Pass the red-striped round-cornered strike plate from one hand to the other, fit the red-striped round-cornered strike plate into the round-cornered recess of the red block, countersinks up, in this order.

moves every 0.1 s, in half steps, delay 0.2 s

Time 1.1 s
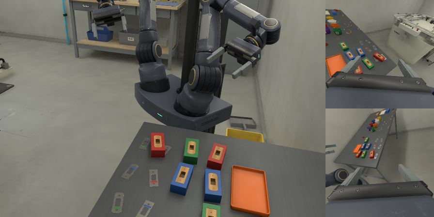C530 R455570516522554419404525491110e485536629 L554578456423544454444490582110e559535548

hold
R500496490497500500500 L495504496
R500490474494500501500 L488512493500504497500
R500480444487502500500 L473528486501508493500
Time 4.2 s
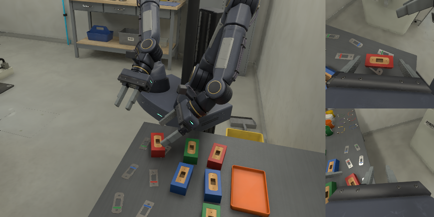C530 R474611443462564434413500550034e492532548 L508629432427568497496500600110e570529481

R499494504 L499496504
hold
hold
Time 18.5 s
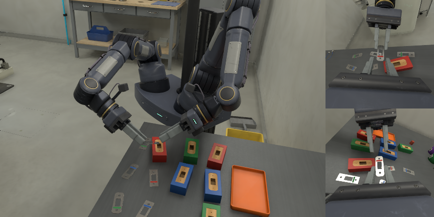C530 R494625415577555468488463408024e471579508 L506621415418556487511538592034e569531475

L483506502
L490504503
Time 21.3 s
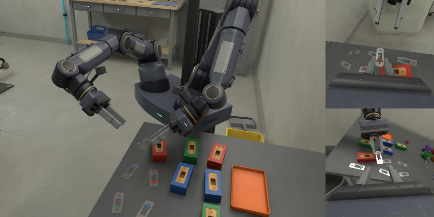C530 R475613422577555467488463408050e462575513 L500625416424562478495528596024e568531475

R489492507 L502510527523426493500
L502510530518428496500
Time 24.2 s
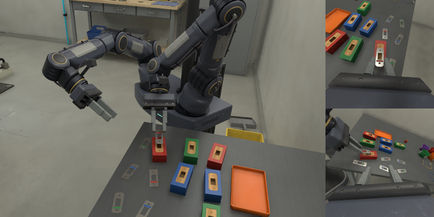C530 R469610424577555468488463408050e458575514 L506631436503570428400500496024e556531470

L500508487
L501506493
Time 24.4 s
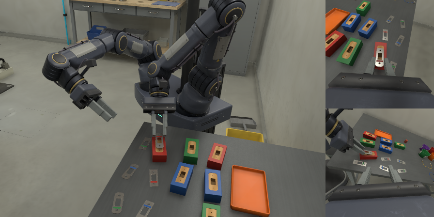C530 R469610424577555468488463408050e458575514 L506632433503570428400500496024e555532469

L501504496
L501504496
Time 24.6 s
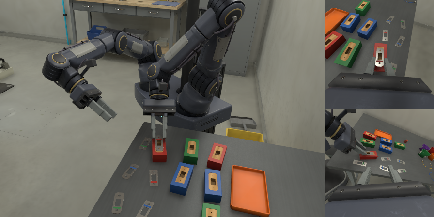C530 R469610424577555468488463408050e458575514 L506633432503570428400500495024e554532468

L501504496
L501504496
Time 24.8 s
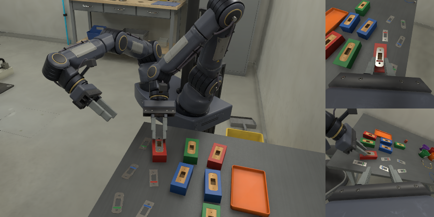C530 R469610424577555468488463408050e458575514 L506634431503569428400500496024e554532467

L500502497
L500502500
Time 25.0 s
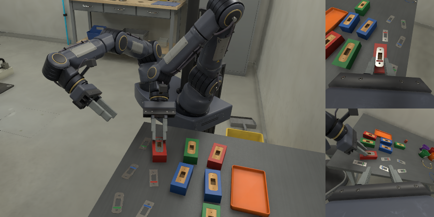C530 R469610424577555468488463408050e458575514 L506634430503570428400500496024e554533467

L502502501
hold
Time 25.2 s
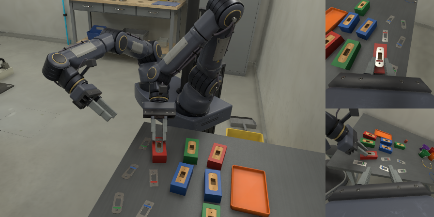C530 R469610424577555468488463408050e458575514 L506635430503569428400500496024e553533467

hold
L502502501500500500510
L502502501500500500506
R500498503
hold
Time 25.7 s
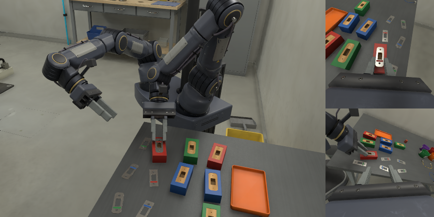C530 R469610424577555468488463408050e458575514 L506635430503569428400500496024e553533466

hold
hold
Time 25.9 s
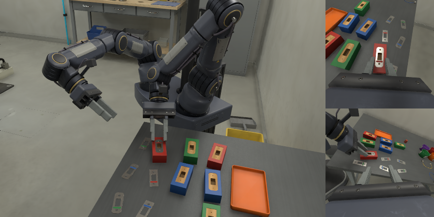C530 R469610424577555468488463408050e458575514 L506635430503569428400500496034e553533466

hold
hold
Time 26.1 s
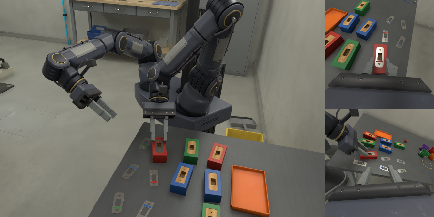C530 R469610424577555468488463408050e458575514 L506635430503569428400500496030e553533466

L500502503502500501492
hold
hold
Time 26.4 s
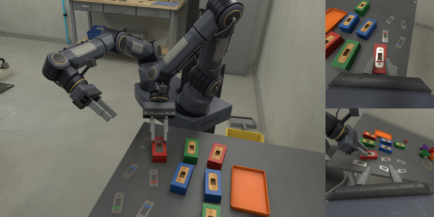C530 R469610424577555468488463408050e458575514 L506635430503569428400500496024e553533466

hold
L502502501
L503502500
L502502497
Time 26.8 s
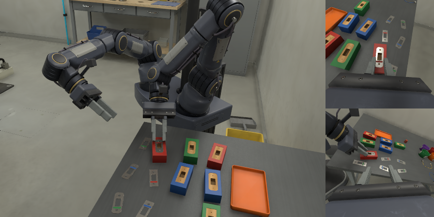C530 R469610424577555468488463408050e458575514 L506635430503569428400500496022e553533467

L502502497
L501500498
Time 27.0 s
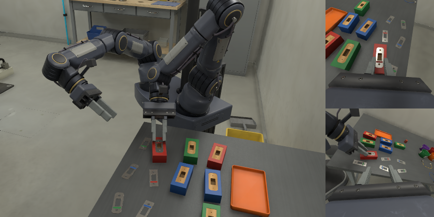C530 R469610424577555468488463408050e458575514 L506635429503569428400500496022e553533467

hold
hold
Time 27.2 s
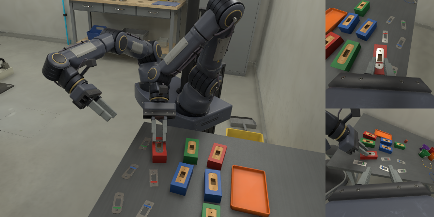C530 R469610424577555468488463408050e458575514 L506635429503569428400500496022e554533467

hold
L500488510
L500472520500500500540
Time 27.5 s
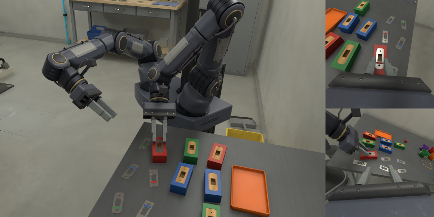C530 R469610424577555468488463408050e458575514 L506635429503569428400500496022e554533467

L498446542500500500540
L497430562500500500540
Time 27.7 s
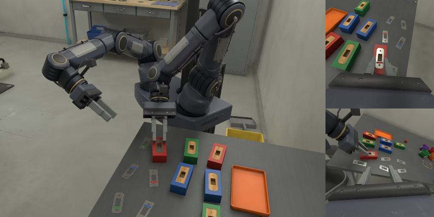C530 R469610424577555468488463408050e458575514 L506633429503570428400500496022e554533467

L497432569500500500540
L497442566500500500526
